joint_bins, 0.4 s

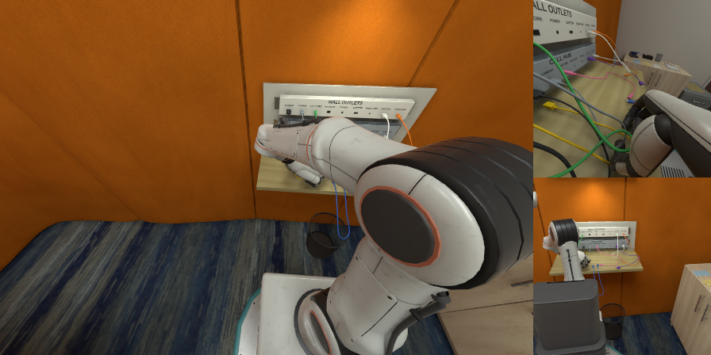R joints -25 3 119 -71 87 127, 537 18 881, 37 -10 -92, -18 -98 3, 14, tips 24 42 155, 24 92 157, 9 61 105, -14 57 94, -30 55 84. Torso joints 353. Base. Camera 20 162 1418, 67 4 -74, 7 -100 0

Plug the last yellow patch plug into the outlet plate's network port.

128 128 128 128 128 128 11 128 131 128 129 122 128 128 128 128 128 128 128 128 128 128 128 128 128 128
